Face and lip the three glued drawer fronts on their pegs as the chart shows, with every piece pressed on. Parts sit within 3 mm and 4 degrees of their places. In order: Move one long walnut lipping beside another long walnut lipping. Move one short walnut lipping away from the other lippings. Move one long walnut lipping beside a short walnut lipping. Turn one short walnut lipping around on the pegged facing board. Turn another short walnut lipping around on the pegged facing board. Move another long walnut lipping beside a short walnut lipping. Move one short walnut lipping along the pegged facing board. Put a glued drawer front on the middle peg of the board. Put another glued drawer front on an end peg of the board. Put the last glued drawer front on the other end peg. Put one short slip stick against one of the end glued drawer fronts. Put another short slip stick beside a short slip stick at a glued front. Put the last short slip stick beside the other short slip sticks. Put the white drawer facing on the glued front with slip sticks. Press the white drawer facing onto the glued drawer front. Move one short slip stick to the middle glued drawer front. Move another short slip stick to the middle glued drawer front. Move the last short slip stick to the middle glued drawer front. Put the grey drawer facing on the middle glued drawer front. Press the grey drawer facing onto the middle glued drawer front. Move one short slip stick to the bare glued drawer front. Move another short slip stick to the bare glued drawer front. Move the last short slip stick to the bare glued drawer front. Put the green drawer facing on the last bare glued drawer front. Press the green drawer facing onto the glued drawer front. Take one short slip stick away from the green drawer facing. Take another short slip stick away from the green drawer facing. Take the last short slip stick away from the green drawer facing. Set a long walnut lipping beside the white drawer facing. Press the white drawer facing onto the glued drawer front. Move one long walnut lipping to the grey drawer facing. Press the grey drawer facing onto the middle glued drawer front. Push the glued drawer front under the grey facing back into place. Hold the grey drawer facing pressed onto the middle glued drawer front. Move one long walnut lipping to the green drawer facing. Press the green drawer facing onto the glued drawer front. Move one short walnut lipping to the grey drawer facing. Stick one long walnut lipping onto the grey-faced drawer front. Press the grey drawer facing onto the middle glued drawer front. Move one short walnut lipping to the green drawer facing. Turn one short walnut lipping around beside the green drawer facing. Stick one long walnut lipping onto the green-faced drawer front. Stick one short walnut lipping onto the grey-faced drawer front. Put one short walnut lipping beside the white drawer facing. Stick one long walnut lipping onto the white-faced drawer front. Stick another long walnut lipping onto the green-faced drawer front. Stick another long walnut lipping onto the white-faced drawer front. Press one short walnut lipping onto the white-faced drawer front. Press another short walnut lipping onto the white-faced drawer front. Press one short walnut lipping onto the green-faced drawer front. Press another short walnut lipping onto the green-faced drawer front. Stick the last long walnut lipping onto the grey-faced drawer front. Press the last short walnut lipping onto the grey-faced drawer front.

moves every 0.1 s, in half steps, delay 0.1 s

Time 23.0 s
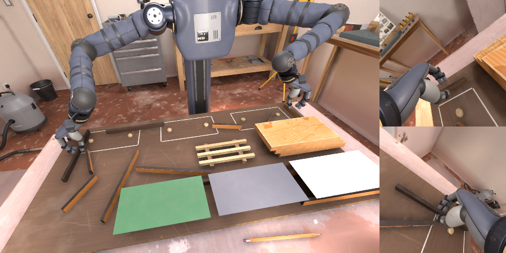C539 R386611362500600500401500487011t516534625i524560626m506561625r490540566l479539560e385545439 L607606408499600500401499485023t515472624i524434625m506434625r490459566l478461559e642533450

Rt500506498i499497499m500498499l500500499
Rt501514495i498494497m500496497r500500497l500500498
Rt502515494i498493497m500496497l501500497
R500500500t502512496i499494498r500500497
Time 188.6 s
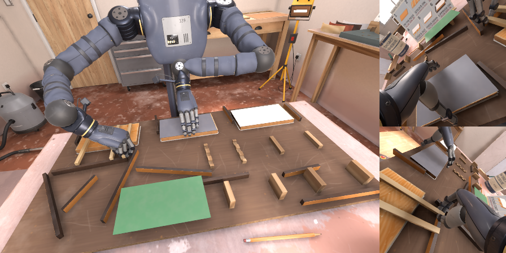C539 R435608351500600500599500515007t515535624i523557626m506557625r490543556l478542551e370555410 L487608390499600499484501599096t515528614i521379615m504379616r488378612l472383593e565558416

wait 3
Rt503519493i497489496m500492497
Rt502515495i498491497m500494498
R502504499t501505499i500497499m500498499
Rt500499500i501501500m499501500
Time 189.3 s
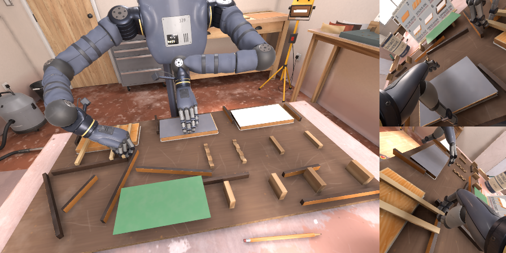C539 R435608351500600500599500515007t515535624i523557626m506557625r490543556l478542551e370555410 L487606390499600499484501599096t515528614i521379615m504379616r488378612l472383593e565556415

R500504500t500498500i500502500m499502500
R500500500t500497500i500504500m500504500 L502502499
R500484500t500496500i500504500m500504500
R502464499t500494500i500508500m500507500r500498504l501498502
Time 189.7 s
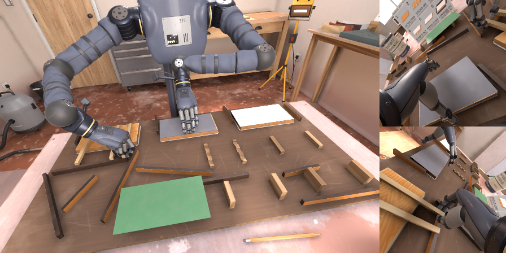C539 R435608351500600500599500515012t515532624i524559626m506559625r490543556l478542551e370555410 L487606390499600499484501599096t515528614i521379615m504379616r488378612l472383593e565556415

R503456501t500496500i500506500r500499503l500499503
R503458501m500504500r500498507l501498506e495478494
R500476500r500500504l500499504e496482495
Rr500499503
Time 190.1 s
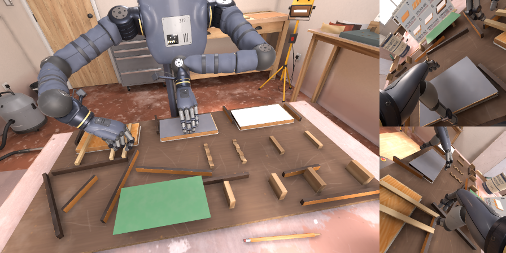C539 R435599351500600500599501515024t515527624i524566626m506566625r490542560l478540554e369551409 L487606390499600499484501599096t515528614i521379615m504379616r488378612l472383593e565556415

Rr500500502l500500502
R502502499r500500502
Rr500500502
Rr500500502l500500501
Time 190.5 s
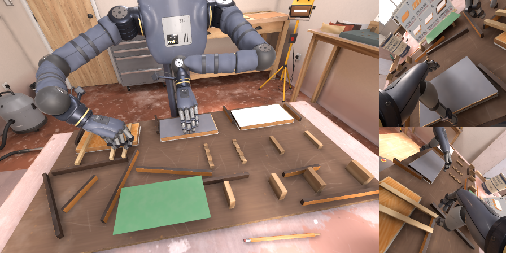C539 R435598351500600500599500515025t515527624i524566626m506566625r490541564l478540558e369551409 L487606390499600499484501599096t515528614i521379615m504379616r488378612l472383593e565555415

Rt500498501i500503500
Rt500484502i500520500m501511501r499501504l500500502
Rt500462498i499539495m500532498r498506527l501499515
Rt500447487i499553485m499549491r496542548l497520541
Rt498454483i497545481m498551483r498574540l493562540
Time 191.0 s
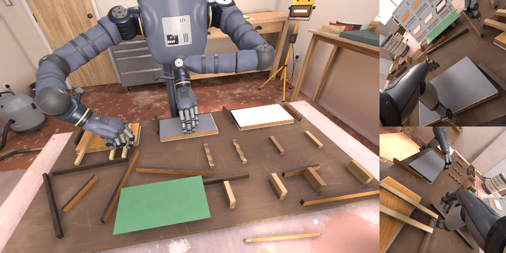C539 R435598351500600500599500515055t515512626i524585626m506578626r488541572l478539562e369551409 L487606390499600499484501599096t515528614i521379615m504379616r488378612l472383593e565556415

Rt500471483r501581513l489584511
Rr498548495l492564489
Rt501495495m499506496r500522491l498531480
Rr499509495l501509490
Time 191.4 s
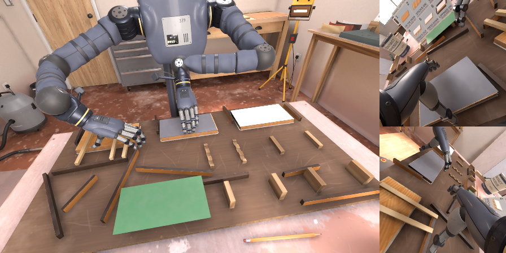C539 R435598351500600500599500515096t515465608i521629607m505628610r488622609l469616594e369551409 L487606390499600499484501599096t515528614i521379615m504379616r488378612l472383593e565556415

R506502495500504500500t500504504i500495504m500495504r500499503l503499501
R514500487500514500500r500497503
R524498475500524500500i500496504r500495504
R531496467500532500500t500504503i500497503m500497502r500498502
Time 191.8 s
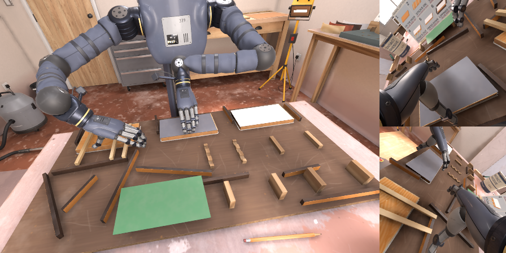C539 R437598349500600500600500507096t515467610i521625610m504625613r488625609l471620589e370551408 L487606390499600499484501599096t515528614i521379615m504379616r488378612l472383593e565556415

R535496463500536500500t500502501i500501500m499500500
R536496460500536500500t500507504i500496501m500498501
R536498460500538500500t500501501i500499501m500501500
R536498460498538501500t500506503i500495503m500498501
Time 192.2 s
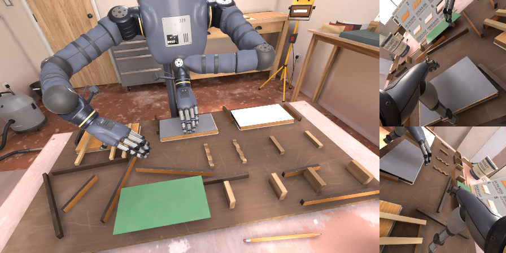C539 R444597341500600501598501481096t515472613i521623612m504623614r488624611l471620590e374552404 L487606390499600499484501599096t515528614i521379615m504379616r488378612l472383593e565556415

R537500462498538501500t500512506i500492505m500496502
R537502462500538500500t500498499i500501500m500501500
R536502460500538500500t500501501i499500500m500499500
R536504460497538499500t500491496i500505498m500502500
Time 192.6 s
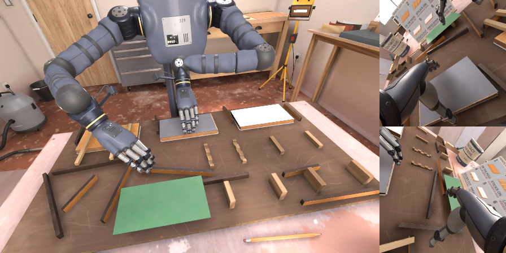C539 R451596333500600501590501456096t515480617i521618616m504621615r488624611l471620590e378552401 L487606390499600499484501599096t515528614i521379615m504379616r488378612l472383593e565556415

R537506462497538499500
R535504463498538501500m500501500
R537504462498538501500e540494472
R537506462500538500500
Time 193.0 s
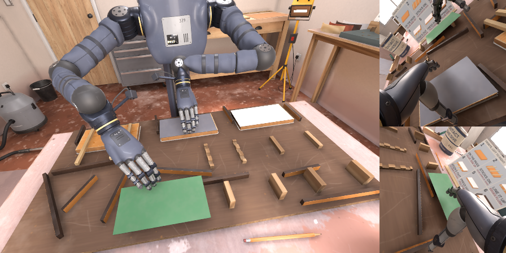C539 R459597324500600500574500432096t515471614i521623614m504623615r488624611l471620590e386553397 L487606390499600499484501599096t515528614i521379615m504379616r488378612l472383593e565556415

R536508460500538500500
R537510462500538500500
R537510462498538501500
R537512462498538501500
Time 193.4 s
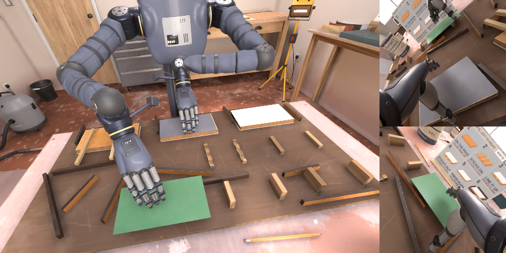C539 R467598316500600501551501414096t515471614i521623614m504623615r488624611l471620590e396554391 L487606390499600499484501599096t515528614i521379615m504379616r488378612l472383593e565556415

R537514462498536501500
R534514461500536500500
R529518468500532500500
R521528479498522501500
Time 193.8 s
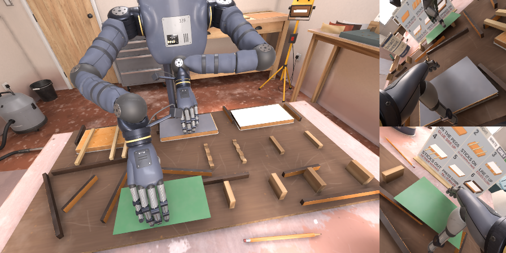C539 R475600307500600501525501403096t515471613i521623614m504623615r488624611l471620590e410554387 L487606390499600499484501599096t515528614i521379615m504379616r488378612l472383593e565556415

R511530490498512501500 L500502500
R505518496
hold
R500502500
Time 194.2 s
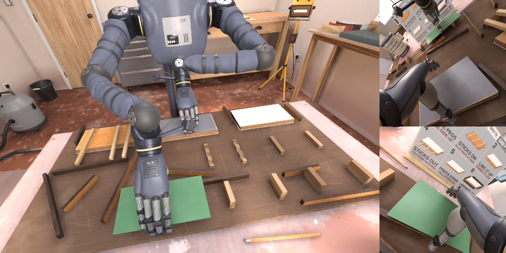C539 R478605304500600500514500401096t515471613i521623614m504623615r488624611l471620590e418556386 L487606390499600499484501599096t515528614i521379615m504379616r488378612l472383593e565556415

hold
hold
R500516500t500506504i500490507m500492506r500491506l501492507
R501526502501500502500t500512507i500486509m500488508r500487508l501489510
R503520501i500485509m500488508r500487508l501489509
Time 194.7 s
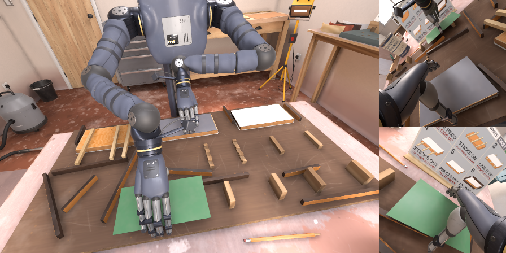C539 R478606304500600500515500401096t515471614i521621615m504622616r488622612l471618591e418556387 L487606390499600499484501599096t515528614i521379615m504379616r488378612l472383593e565556415

Ri500488506m500487506r500488506l500490507
Rt501497498i500498500m500488503r500489503l500491506
R501508502t501497497i500493503m500501499r500501500l500496503
Rt500504500i500491503m500504498
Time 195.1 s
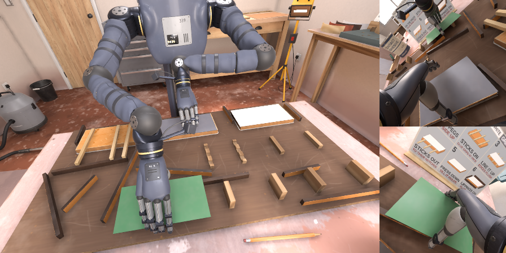C539 R478607304500600500515500401096t515475617i521613621m504605625r488608620l472604602e418557387 L487606390499600499484501599096t515528614i521379615m504379616r488378612l472383593e565556415

Rt498511504i500491503m500504499r500501500
Rt498506503i500495502m500502500r499500500
Rt498504502r500499500
hold
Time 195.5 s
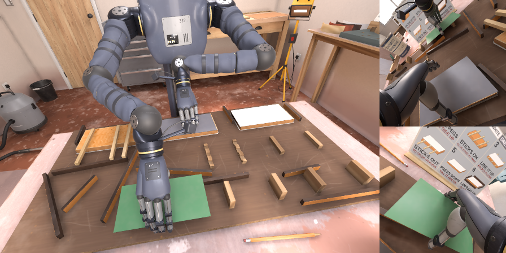C539 R478607304500600499515499401096t515476616i521612622m504609623r488609620l472602603e418557387 L487606390499600499484501599096t515528614i521379615m504379616r488378612l472383593e565556415

Rt499504502
hold
hold
R500500500t500505502i500492503m500499500 L501492497
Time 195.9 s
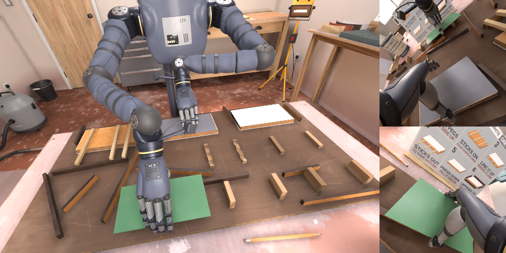C539 R478607304500600499515499401096t515477617i521613621m504610623r488610620l472602603e418557387 L487606390499600499484501599096t515528614i521379615m504379616r488378612l472383593e565556415

R500488500 L501482497
R500476500t500507502i500492503m500498500 L500480500
R500468500 L500482500
R500462500t500510503i500490503m500493502l500497502e492476493 L500490500
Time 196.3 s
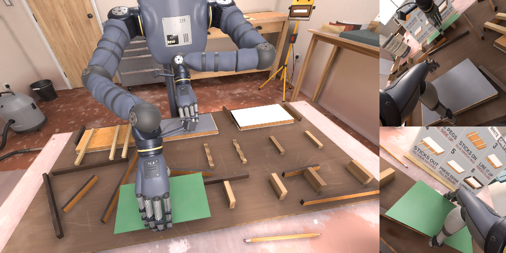C539 R478604304500600500515500401096t515479618i521606624m504609623r488610620l472602603e418556386 L487603390499600499484501599096t515528614i521379615m504379616r488378612l472383593e565554414

R500462500i500494502m500494503l500498501e492474493
R500476500l500498501
Rt500495499i500506498m500496500r500498501
R503502501t500503503i500504498r500491502l500502499
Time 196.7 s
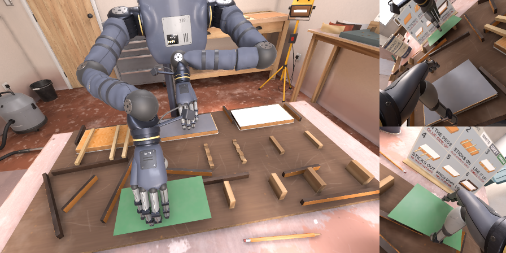C539 R478597304499600500515500401096t515489621i521595627m504603626r488610620l472600605e416552385 L487601390499600499484501599096t515528614i521379615m504379616r488378612l472383593e565554414

hold
Rt501507503r500497501
Rt500498499i500499500m500499500r500498500l500498501
Rt500502500i500496501m500498501l500498501
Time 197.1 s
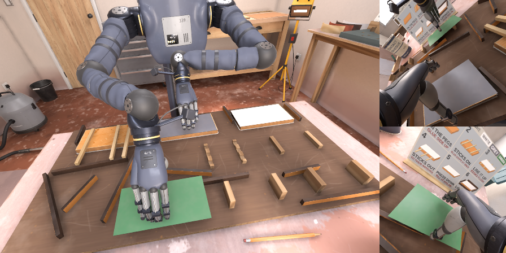C539 R478597304499600500515500401094t515491624i521599625m504600625r488602622l472602604e417552385 L487601390499600499484501599096t515528614i521379615m504379616r488378612l472383593e565554414

Rt500502501i500501500m500500501
Rm500501500
hold
hold
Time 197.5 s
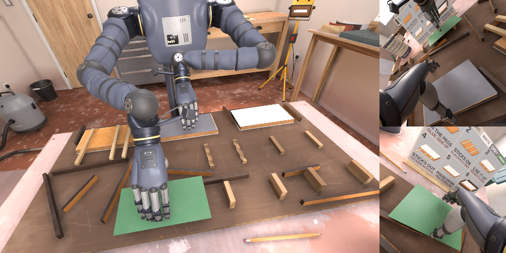C539 R478597304499600500515500401092t515492624i521599626m504599626r488600621l472600605e417552385 L487601390499600499484501599096t515528614i521379615m504379616r488378612l472383593e565554414

hold
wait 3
R502518499t500493498i500508498m500509499r500509499l500507496
R503534496499500498500t500484493i500516493m500517494r500517494l500515490
R504542498t503479489i500518490m500520490r500520490l499518486
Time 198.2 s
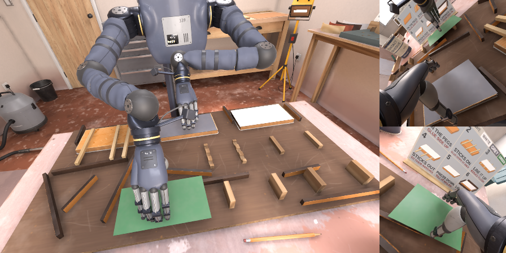C539 R478599304500600500515501401096t515490624i521605624m504605625r488605621l472604603e417553386 L487601390499600499484501599096t515528614i521379615m504379616r488378612l472383593e565554414

R502536499t500484490i500513491
R500522500t498491494i500509494m500508495r500508494
Rt498497498i500505497
hold
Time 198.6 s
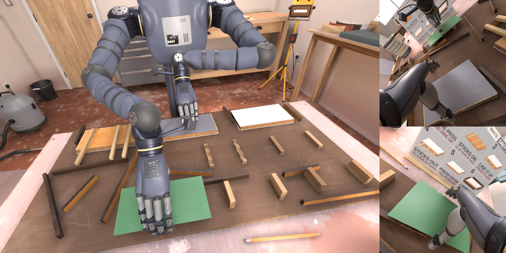C539 R478605304500600500515500401096t516472614i521620615m504621615r488622612l471617592e418555386 L487601389499600499484501599096t515528614i521379615m504379616r488378612l472383593e565554414

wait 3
Rl500502498
hold
hold
R502516499t500506504i500490507m500491506r500493506l500491508
R502526499t500512507i500486509m500487508r500489508l500488509
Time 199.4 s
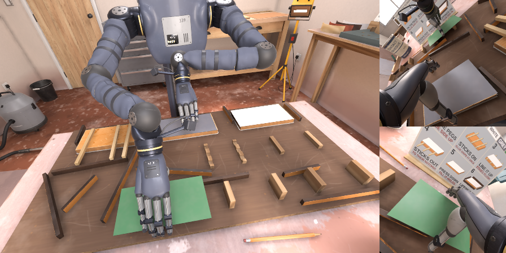C539 R478605304500600500515500401096t515471613i521622614m504623615r488623611l471619591e418555386 L487601390499600499484501599096t515528614i521379615m504379616r488378612l472383593e565554414

R502520499i500486509m500487508r500488508l500488509
Ri500488505m500487505r500487506l501490506
R501506502t501498499i500498501m500488503r500488504l500496503
Rt501499498i500492503m500502499r500501500
